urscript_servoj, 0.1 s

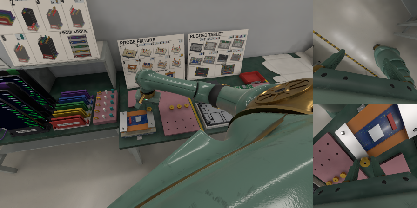R joints 36 39 -44 101 89 -120 -48, 433 -248 74, 0 0 -100, 76 64 0, 34. L joints -3 112 -22 118 114 -62 40, 322 470 199, 0 0 -100, 0 -100 0, 110. Torso joints 371. Base. Head -38 53. Camera 112 -45 624, 47 -37 -80, -62 -79 0
servoj([0.6218, 0.6729, -0.7610, 1.7698, 1.5530, -2.0988, -0.8381]) # right
rq_move(176) # right
servoj([-0.0578, 1.9593, -0.3860, 2.0647, 1.9861, -1.0782, 0.6960]) # left
rq_move(0) # left
set_torso([0.371])
set_base([0.000, 0.000, 0.0000])
set_head([-0.6644, 0.9329])

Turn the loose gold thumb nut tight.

servoj([0.6320, 0.6813, -0.7780, 1.7703, 1.5539, -2.0853, -1.3490]) # right
servoj([-0.0580, 1.9593, -0.3859, 2.0652, 1.9856, -1.0780, 0.6969]) # left
set_head([-0.6621, 0.9327])
